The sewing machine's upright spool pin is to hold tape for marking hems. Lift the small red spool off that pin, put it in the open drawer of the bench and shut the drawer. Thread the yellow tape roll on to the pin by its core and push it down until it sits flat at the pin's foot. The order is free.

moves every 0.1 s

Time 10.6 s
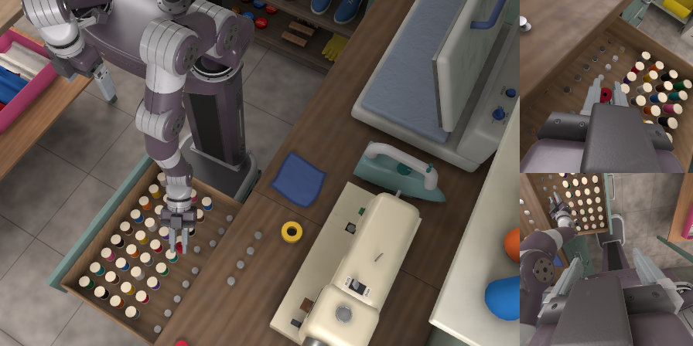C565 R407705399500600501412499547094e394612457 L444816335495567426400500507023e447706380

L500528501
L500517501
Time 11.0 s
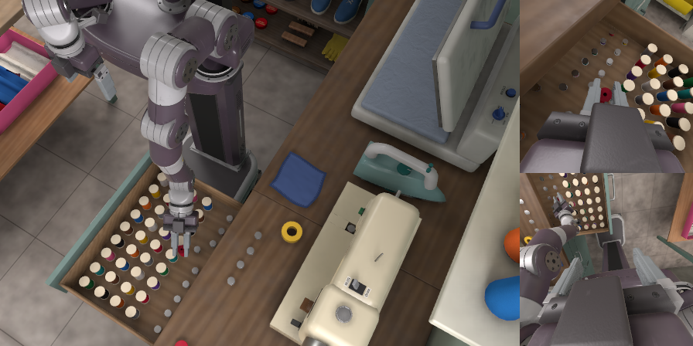C565 R407705399500600501412499547094e394612457 L444823335495567426400500507023e448715381

hold
L500499501
hold
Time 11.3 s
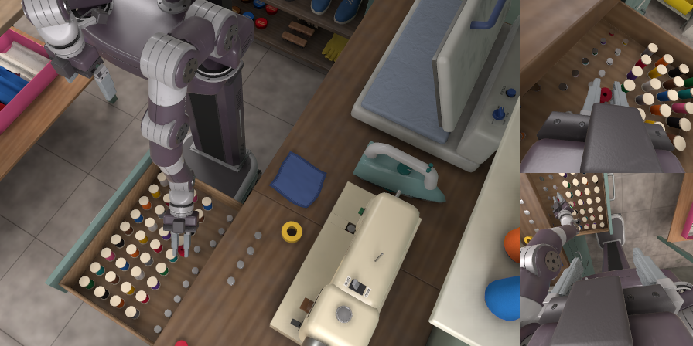C565 R407705399500600501412499547094e394612457 L444823335495567426400500507023e448715381

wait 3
L501499501
hold
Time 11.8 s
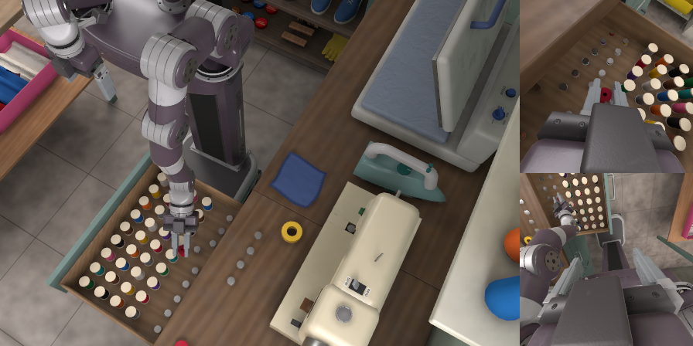C565 R407705399500600501412499547094e394612457 L444823335495567426400500507023e448715381

hold
hold
L504504500
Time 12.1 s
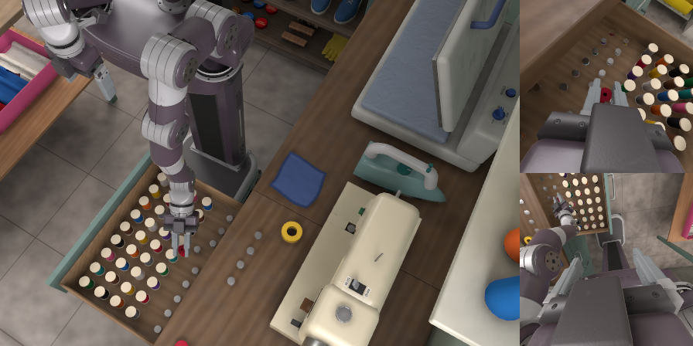C565 R407705399500600501412499547094e394612457 L445823335495567426400500507023e448715381

L507509499
L506514499
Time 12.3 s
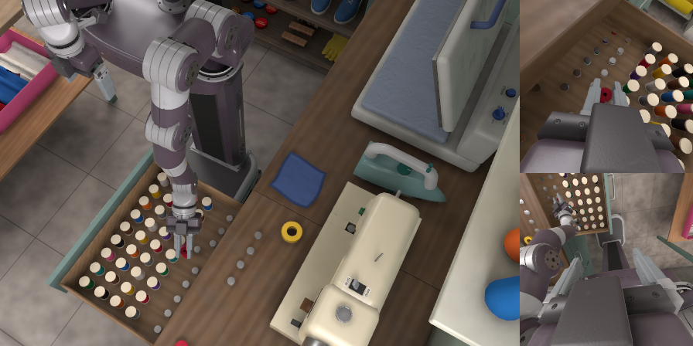C565 R407705399500600501412499547094e394612457 L446827334495567426400500507023e450719380

L503518500
L501518501
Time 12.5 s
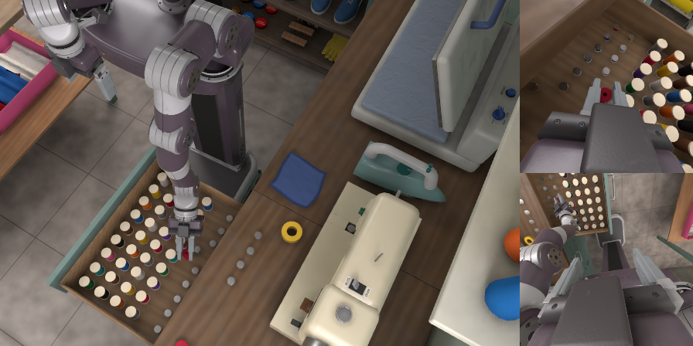C565 R407705399500600501412499547094e394612457 L447830334495567426400500507023e451722381

L501516502
L500514502
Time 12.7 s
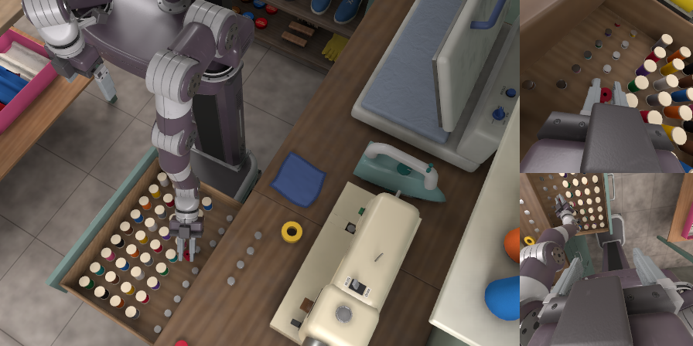C565 R407705399500600501412499547094e394612457 L447834334495567426400500507023e451725381

L500512501
L500510501
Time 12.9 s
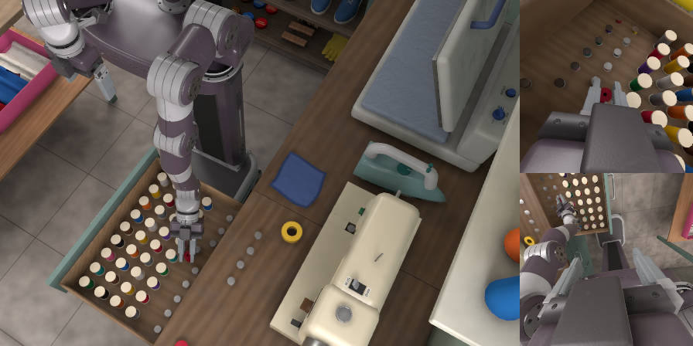C565 R407705399500600501412499547094e394612457 L447837334495567426400500507023e451729382

L500509501
L500505502
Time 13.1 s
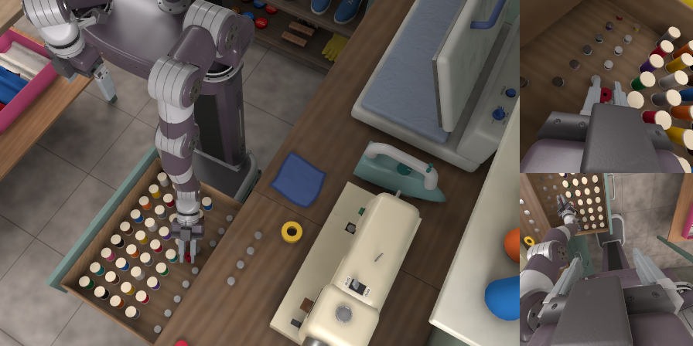C565 R407705399500600501412499547094e394612457 L447839334495567426400500507023e452731383

hold
hold
L500499501499500500512
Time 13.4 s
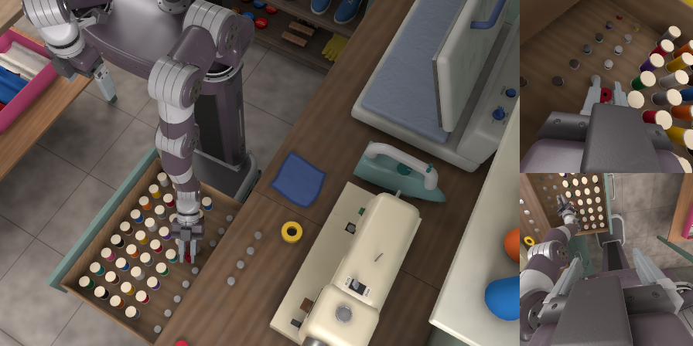C565 R407705399500600501412499547094e394612457 L447839334495567426400500507023e452731383

hold
hold
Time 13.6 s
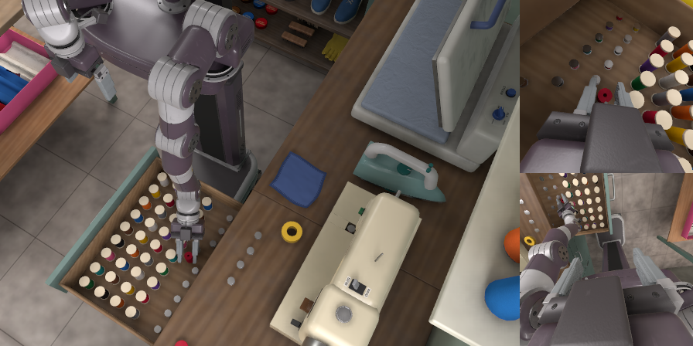C565 R407705399500600501412499547094e394612457 L447839334495566425400500507035e452732383

hold
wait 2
R494499501 L500492501
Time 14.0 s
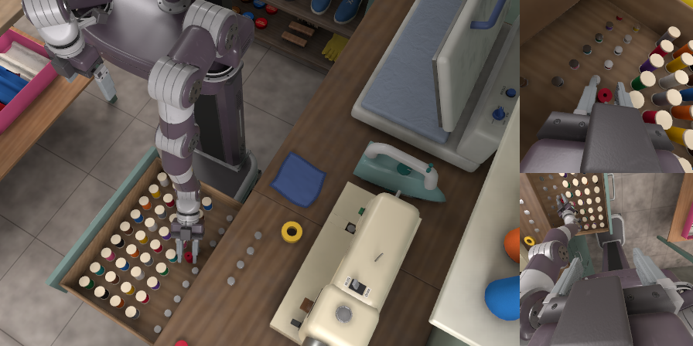C565 R407705399500600501412499547094e394612457 L447839334495567426400500507035e452732383

R486499500 L500483501
R477499499 L500476500
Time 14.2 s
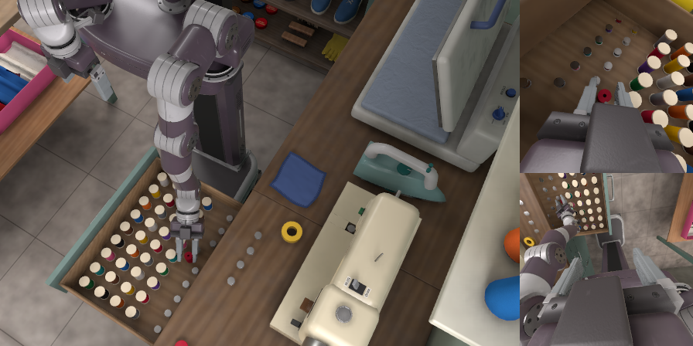C565 R404705399500600501412499547094e393612457 L447836334495567426400500507035e451728382

R469500498 L500472501500500500500
R463500499 L499464501
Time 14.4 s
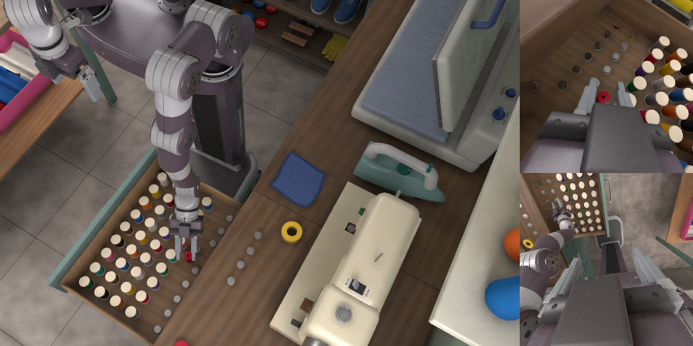C565 R398705398500600501412500547094e392612457 L447830335495567426400500507035e451722381

R459499500 L496459502500500500496
R457499503 L484463511502500501500
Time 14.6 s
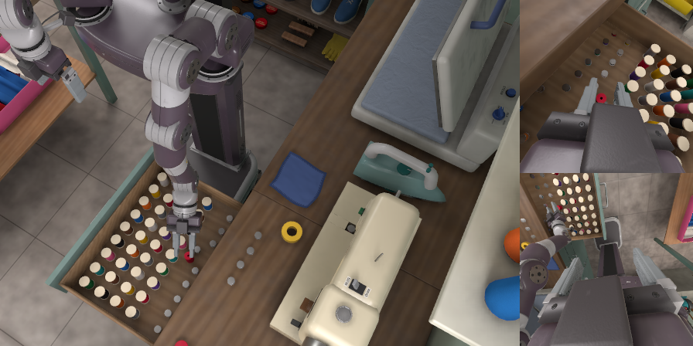C565 R389705398501600501412500547094e390612457 L446821335494567426400500507031e449713380

R457499505 L471471521504500502495
R461499506 L462484528506501502500
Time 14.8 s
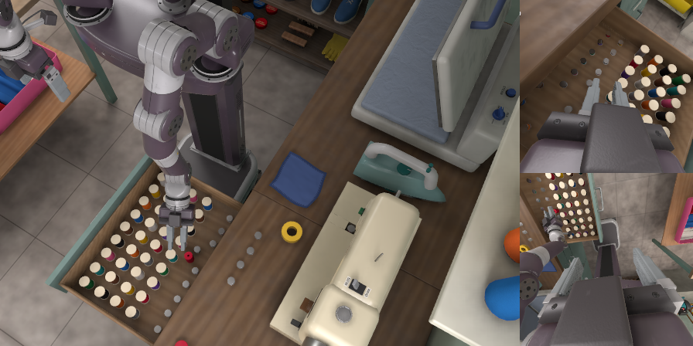C565 R380705399501600501412500547094e388612458 L440814339493569428400498507026e444705382

R467499506 L457495532507502501496
R476499504 L455499533508502501500
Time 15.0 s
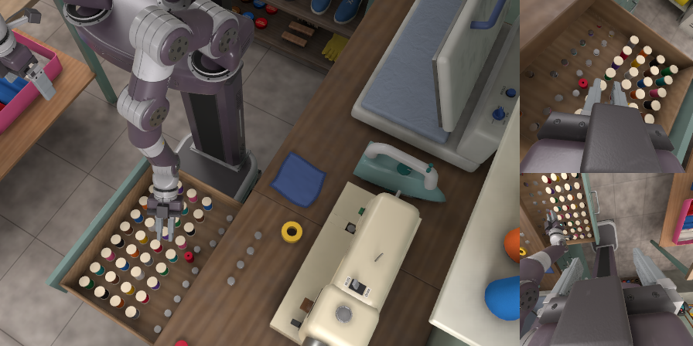C565 R372705400501600501412501547094e387612458 L431813346492573432400497509022e436702387

R484499503 L455500533508502501495
R493499503 L456501534508503501500
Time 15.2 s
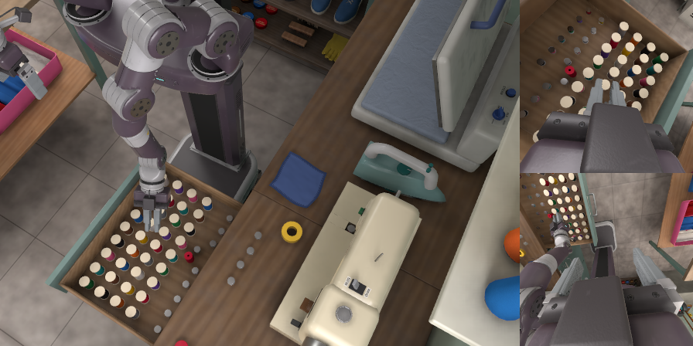C565 R368705401501600501412500547094e386612457 L422813353491577436401496509017e429700392

L456501534508503500496
L456500534508502500500
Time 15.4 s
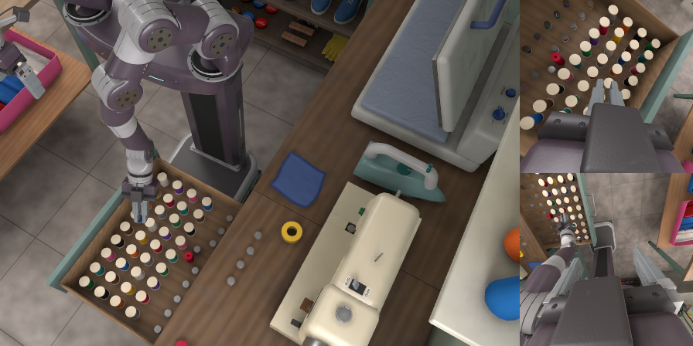C565 R368705401500600501412500547094e386612458 L412813360490580441401496511013e423698398

L456500534508502499496
L456501534508502499500
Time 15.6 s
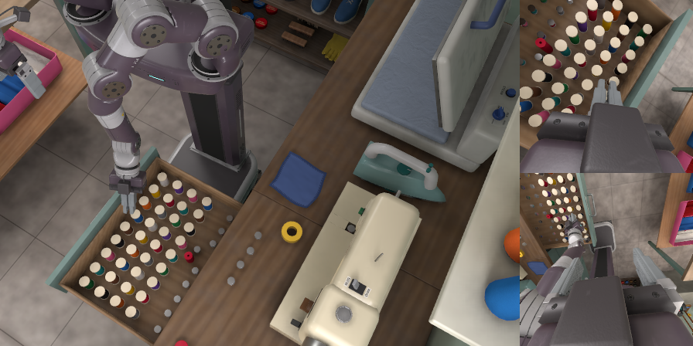C565 R368705401500600501412500547094e386612458 L403814367490583445401496512008e417697403

L456500534508501499500
L458500534508500498500
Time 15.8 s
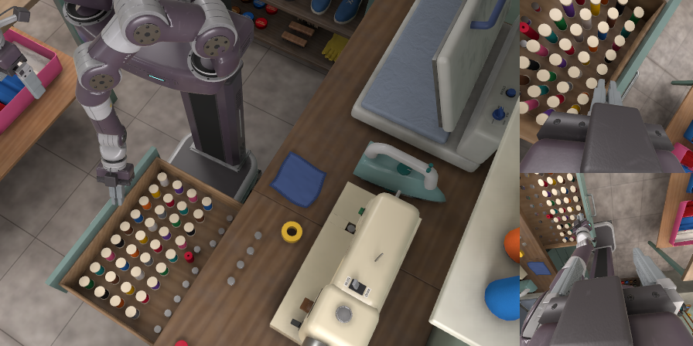C565 R368705401500600501412500547094e386612458 L394814374491586450401497512008e411696408

L458503533508499497492
L463514529508499497500
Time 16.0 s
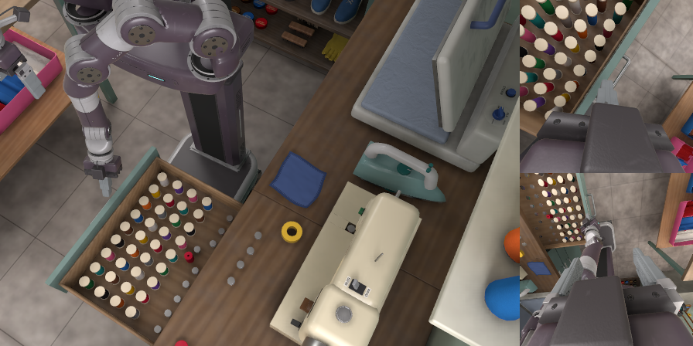C565 R368705401500600501412500547094e386612458 L385814381494589454401499511000e405696412

L472526524506499498500
L487533512
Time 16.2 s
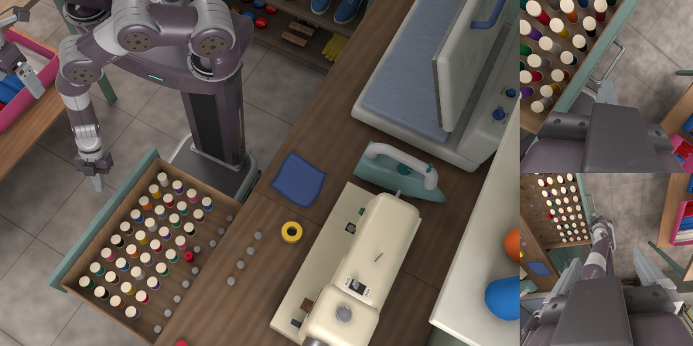C565 R368705401500600501412500547094e386612458 L379820386497591458400501510000e401701415

L498535503
L503528499501501501500
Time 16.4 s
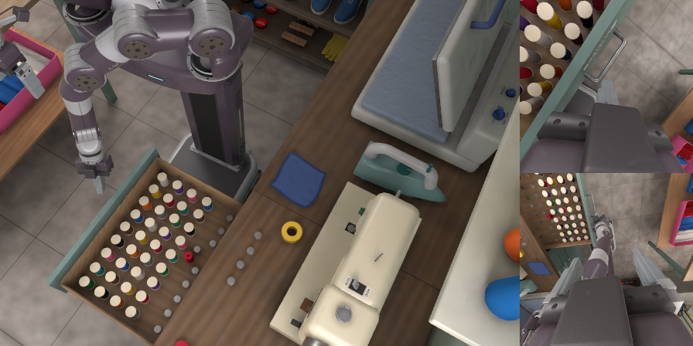C565 R367705401500600501412500547094e386612458 L378828387497591459400501510000e401709415

L503519499
L502509500
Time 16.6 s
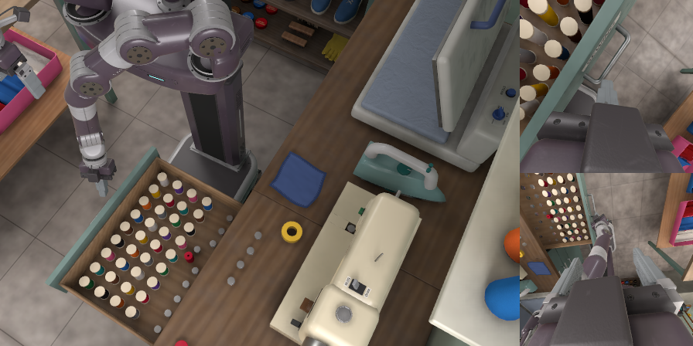C565 R368705401500600501412500547094e386612458 L378832386496591459401501510000e402714415

L501502500
hold
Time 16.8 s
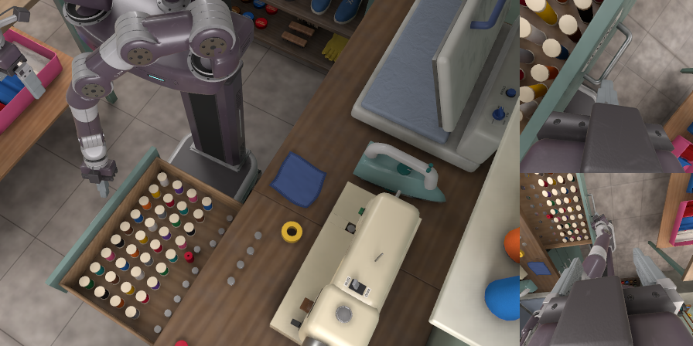C565 R368705401500600501412500547094e386612458 L378833386496591459401500511000e402715415

hold
hold
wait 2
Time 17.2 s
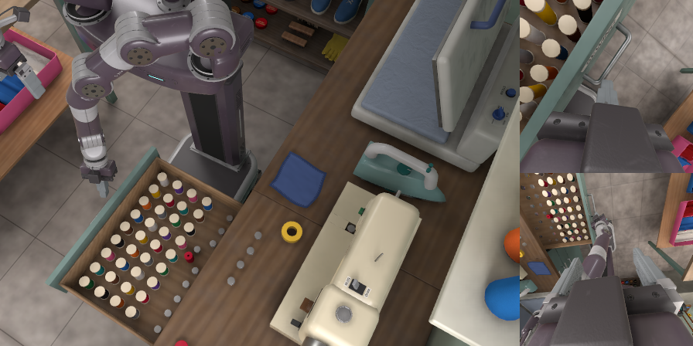C565 R368705401500600501412500547094e386612458 L378833386496591459401500511000e402715415

R503498501 L502499500
hold
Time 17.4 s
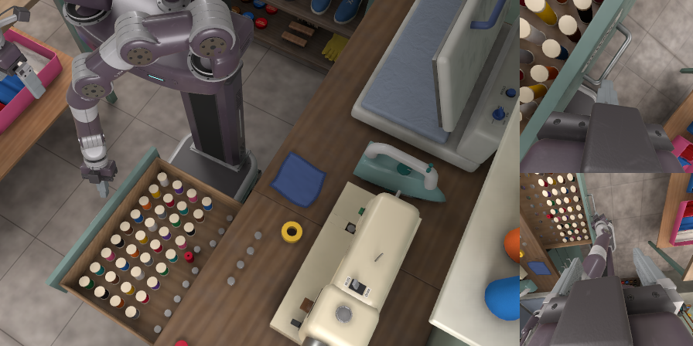C565 R368705401500600501412500547094e386612458 L379833386496591459401500511000e403714415

R503499501
hold
hold
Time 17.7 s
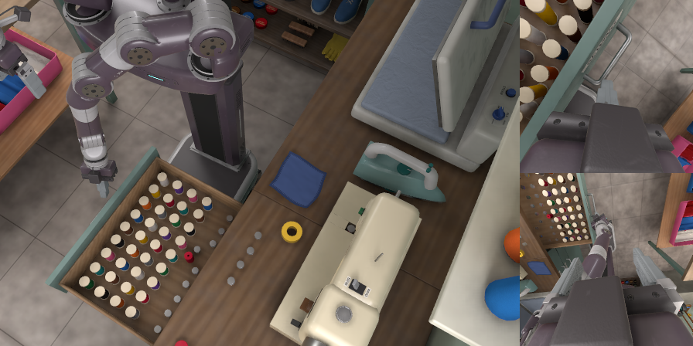C565 R368705401500600501412500547094e386612458 L379833386496591459401500511000e403714415

L507500497500499500500
L514500492
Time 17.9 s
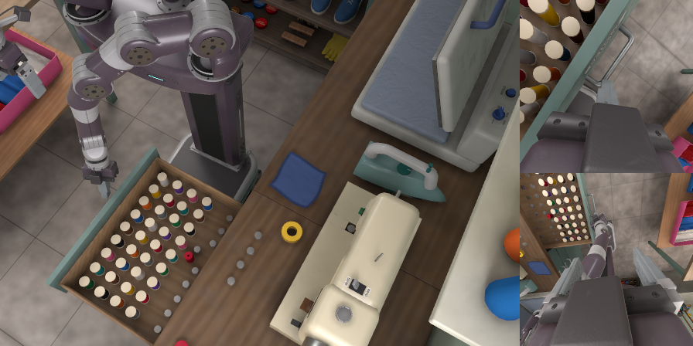C565 R368705401500600501412500547094e386612458 L380833385496591459400500510000e403714414

L519499489499498500500
L523499487498497500500
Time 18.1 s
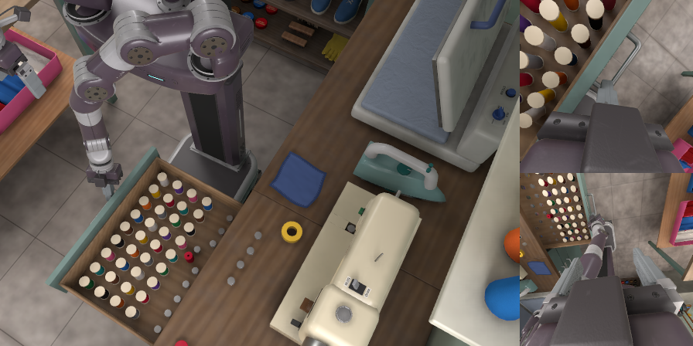C565 R368705401500600501412500547094e386612458 L385833382497591459400500508000e404714412

L528500484497493500500
L534500479495489500500
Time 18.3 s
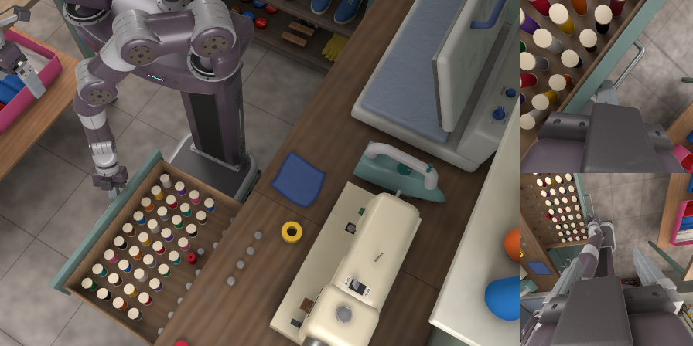C565 R368705401500600501412500547094e386612458 L390833379499590456400500502000e406714410

R502499500e499500500 L540501475493486500500e516506489
L543501473492484499500
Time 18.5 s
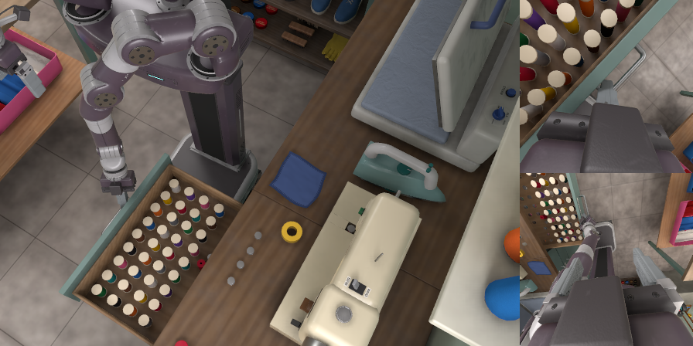C565 R368705401500600501412500547094e386612458 L398833374504587452400500492000e409715408

L545501472492483498500
L545501472492483498500
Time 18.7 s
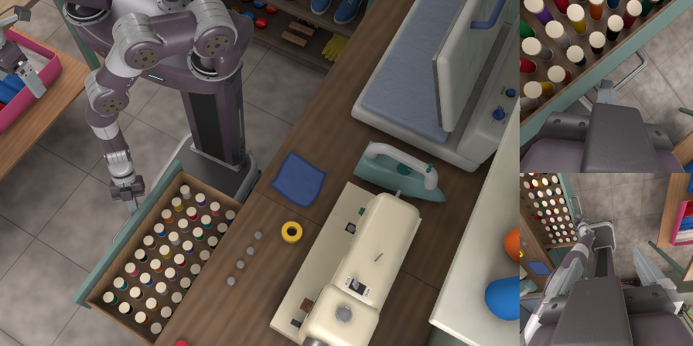C565 R368705401500600501412500547094e386612458 L407833368511584448402500480000e412716405

L545501472492484498500
L545501472493484497500
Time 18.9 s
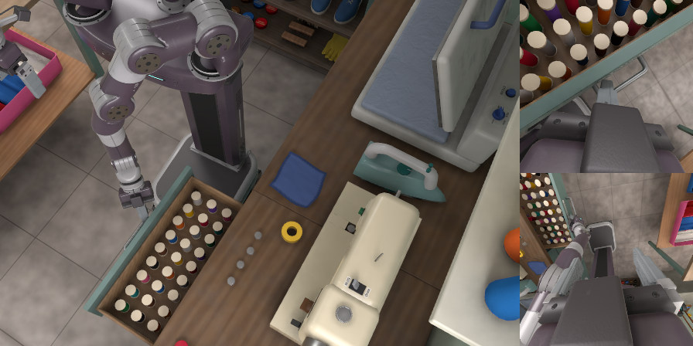C565 R368705401500600501412500547094e386612458 L417834362519581445405500468000e415718401

L545501473493483497500
L544501473493483497500
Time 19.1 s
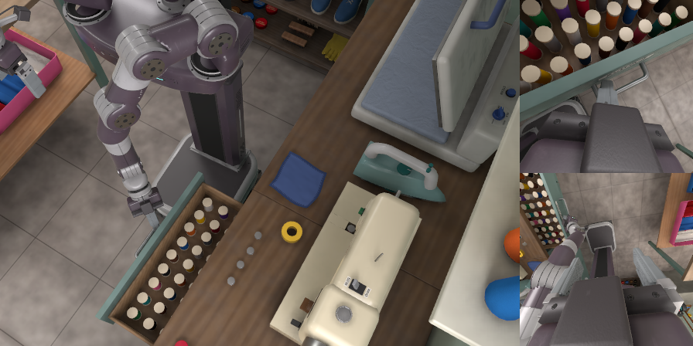C565 R368705401500600501412500547094e386612458 L426834356528578443410500456000e418720396

L544501473493484496500
L544500473493484496500
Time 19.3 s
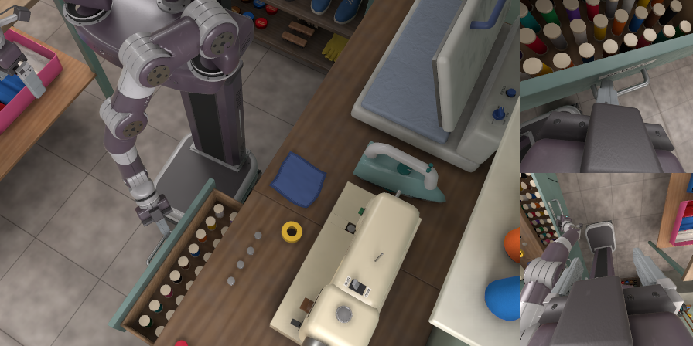C565 R368705401500600501412500547094e386612458 L435834350537574444416500446000e422723391

L543500473494485496500
L543500474495487496500
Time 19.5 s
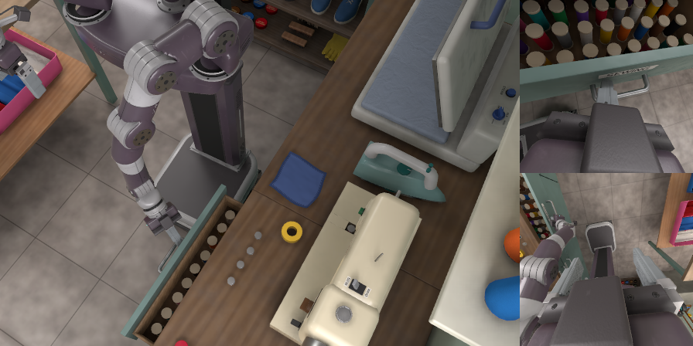C565 R368705401500600501412500547094e386612458 L444834344545570445423500437000e426725387

L542499474496489497500
L541499475496490497500
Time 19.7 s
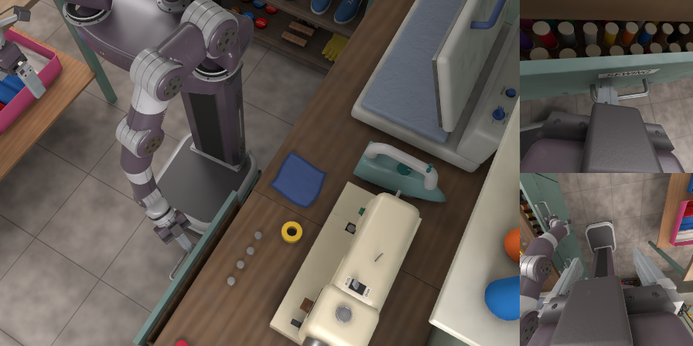C565 R368705401500600501412500547094e386612458 L453834338551568447428500430000e431727382

L537499478496492497500
L530499482497494498500
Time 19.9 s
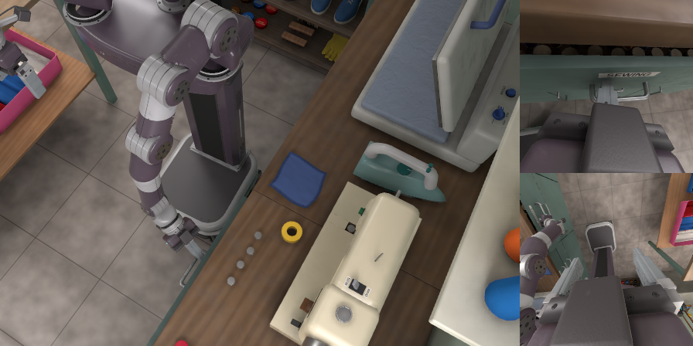C565 R368705401500600501412500547094e386612458 L461835334555566449432500427000e436729378

L522499487498496498500
L516499490
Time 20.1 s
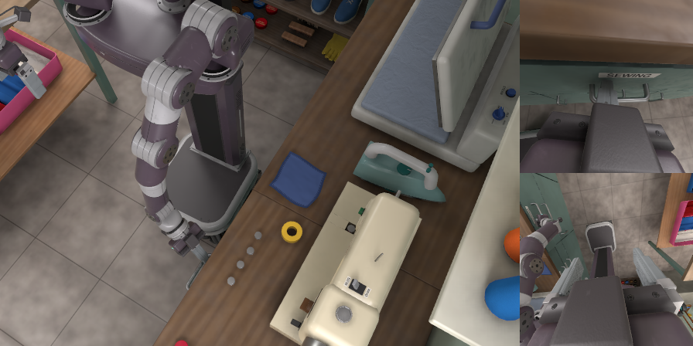C565 R368705401500600501412500547094e386612458 L465835331558564450434500425000e440730376

L512499493500499500500
L511499493
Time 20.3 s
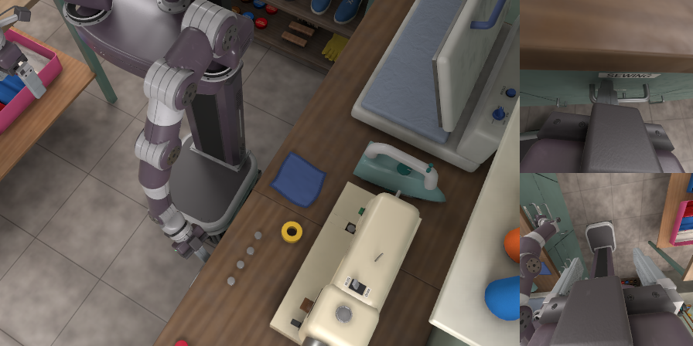C565 R368705401500600501412500547094e386612458 L467835330558565450435500424000e442730375

L511499493
L510499494
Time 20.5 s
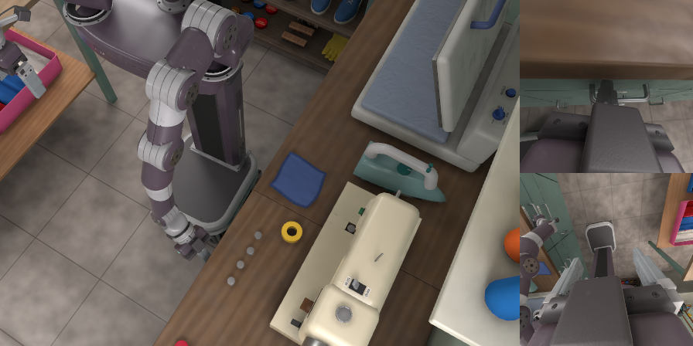C565 R368705401500600501412500547094e386612458 L469835329557565450435500424000e443730374

L508499495
L507499495499500499500
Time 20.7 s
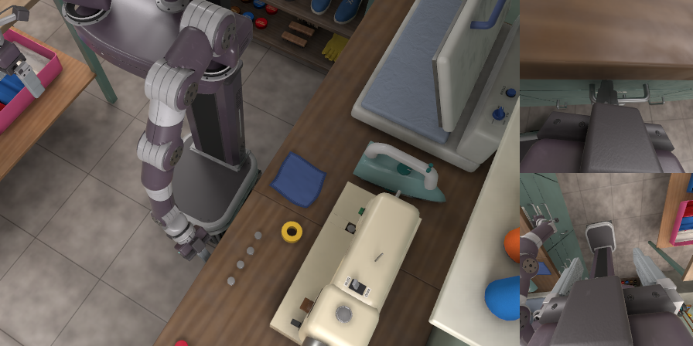C565 R367705402500600501412500547094e386612458 L469835329557565450435500424000e444730374

hold
hold
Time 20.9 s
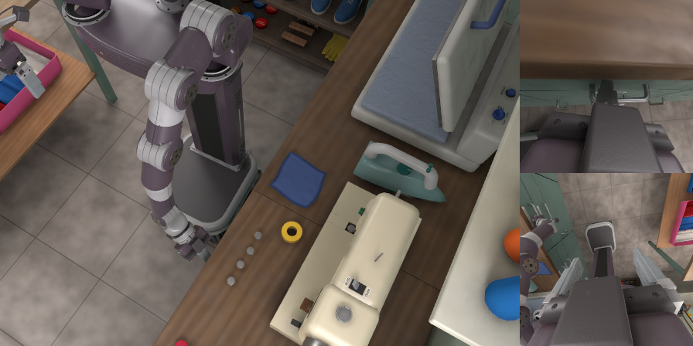C565 R368705401500600501412500547094e386612458 L469835329557565451435500424000e444730374

R503499500 L502495498
L496489502
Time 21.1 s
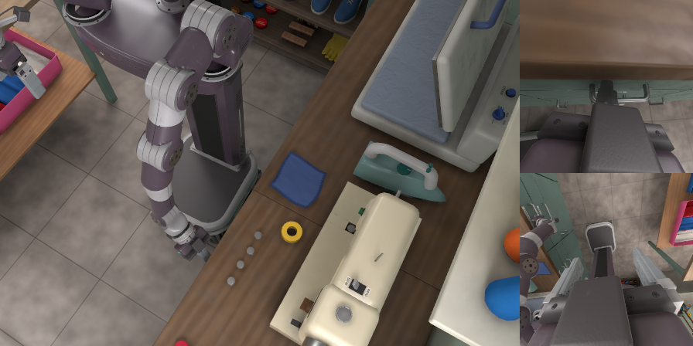C565 R368705401500600501412500547094e386612458 L469834329558565451435500424000e443730374

L486481509
R501499502e501500499 L479476517500500499510e479477508
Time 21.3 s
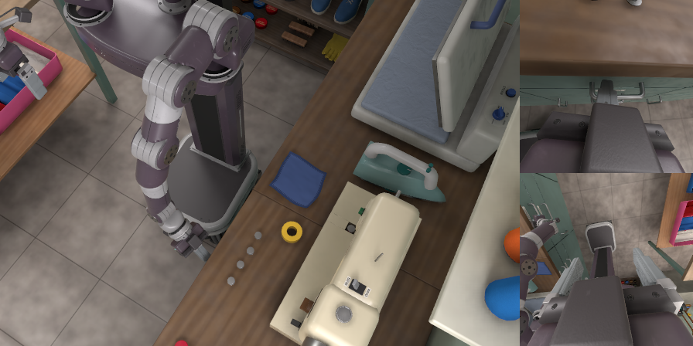C565 R369705400500600501412499547094e386612458 L466829331558565450435500424000e440726374

L483466520500501499509
L491458521500503500512
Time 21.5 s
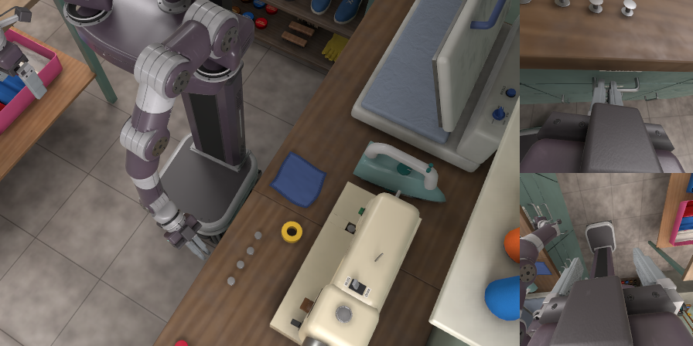C565 R368705401500600501412500547094e386612458 L462821335557564449433500425008e436718375

L501454520500504500500
L510454518500503499514
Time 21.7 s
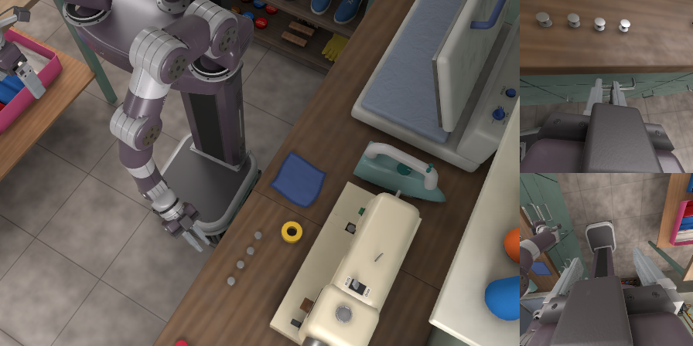C565 R368705401500600501412500547094e386612458 L463811340555565447431500428030e434707376

L520457517
L528460516500500500515
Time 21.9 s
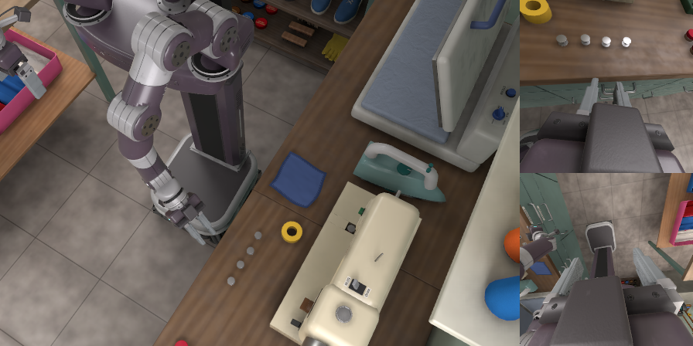C565 R368705401500600501412500547094e386612458 L468802343555565447430500428043e436698376

L537469513500503499500
L545478509500507499512
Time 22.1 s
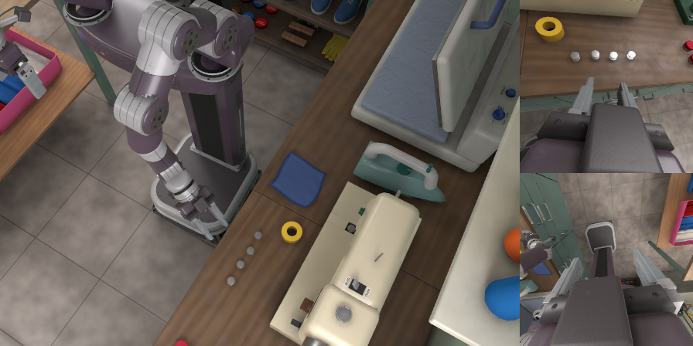C565 R368705401500600501412500547094e386612458 L476796345553565445428500431057e441691376

L549488506500507499500
L551495504500505499512
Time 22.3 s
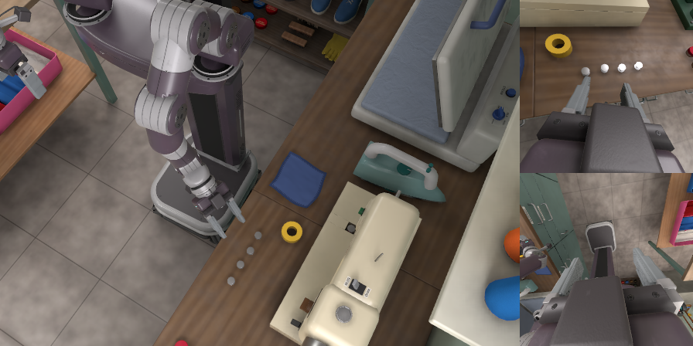C565 R368705401500600501412500547094e386612458 L487794346550565442424500435069e452688373

L551498503499505499500
L551498503499505499512
